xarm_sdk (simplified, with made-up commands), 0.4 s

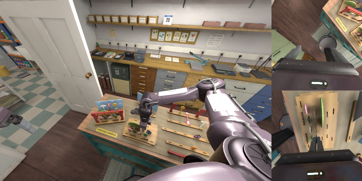R 406 -204 113, 1 0 -100, 77 -63 1, 3. L 419 344 431, 0 0 -100, -1 -100 0, 110. Base. Head -22 42. Camera 121 -19 776, 69 -29 -67, -38 -93 1
right.set_servo_cartesian([406.4, -203.7, 113.5, 179.6, -0.2, 50.7])
right.set_gripper_position(21)
left.set_servo_cartesian([418.5, 343.8, 430.8, 179.8, -0.2, -0.3])
left.set_gripper_position(850)
base.move(0.0, 0.0, 0.0)
head.move(-22.2, 42.1)

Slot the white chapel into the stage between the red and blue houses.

right.set_servo_cartesian([405.8, -203.8, 107.8, 180.0, 0.0, 50.2])
right.set_gripper_position(0)
left.set_servo_cartesian([418.5, 343.5, 430.8, 179.9, -0.2, -0.3])
base.move(-0.1, -0.1, 0.0)
